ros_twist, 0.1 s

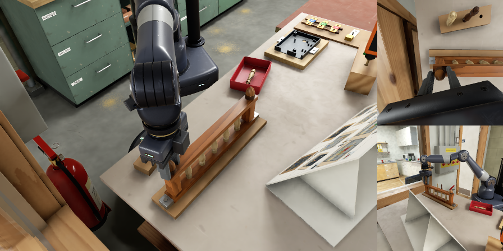R 650 -163 1040, -1 0 -100, -72 70 0, 33. Camera 1033 -223 1561, -67 19 -72, 34 94 -7

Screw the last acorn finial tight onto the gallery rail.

twist: {linear: {x: 0.006, y: -0.001, z: -0.004}, angular: {x: 0.01, y: 0.01, z: 2.12}}
gripper: {position: 0.033}
